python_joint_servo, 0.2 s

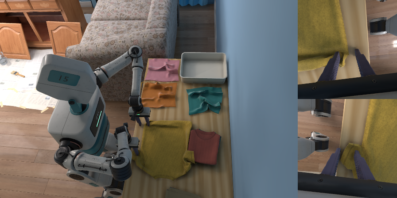R joints 103 13 -118 127 -99 65 23, 292 -39 14, 8 0 -100, 100 0 8, 40. L joints 100 46 -119 134 -105 69 -1, 328 173 15, 8 0 -100, -100 0 -8, 45. Torso joints 305. Base. Camera 656 -701 1493, -18 58 -79, 98 14 -11
right.servo_j([1.801, 0.225, -2.053, 2.210, -1.725, 1.127, 0.409])
right.gripper.move(0.040)
left.servo_j([1.751, 0.799, -2.080, 2.330, -1.830, 1.210, -0.012])
left.gripper.move(0.045)
torso.move(0.305)
base.move(0.000, 0.000, 0.000)

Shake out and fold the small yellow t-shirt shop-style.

right.servo_j([1.797, 0.225, -2.056, 2.207, -1.729, 1.124, 0.408])
right.gripper.move(0.031)
left.servo_j([1.746, 0.797, -2.084, 2.328, -1.839, 1.207, -0.009])
left.gripper.move(0.036)
